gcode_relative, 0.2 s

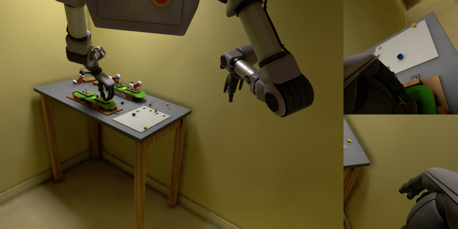R 306 -329 1006, 0 0 -100, 100 0 0, 96, tips 15 -12 123, 26 105 124, 5 106 125, -16 106 122, -40 102 103. L 482 296 848, 1 0 -100, 18 98 0, 5, tips 15 -37 125, 21 -57 125, 5 -58 126, -12 -41 58, -27 -39 53. Base. Camera -693 -130 1348, 90 4 -43, 9 -99 8

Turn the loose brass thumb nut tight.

T2 G91 G1 X0.0 Y0.0 Z0.0 A0.0 B0.0 C0.0 S0.0
T2 M100 (thumb) -1.1 2.8 1.3
T2 M100 (index) 0.9 -1.4 0.4
T2 M100 (middle) 0.0 -1.4 0.4
T2 M100 (ring) -0.1 -0.9 -1.2
T2 M100 (little) -0.2 -0.8 -1.7
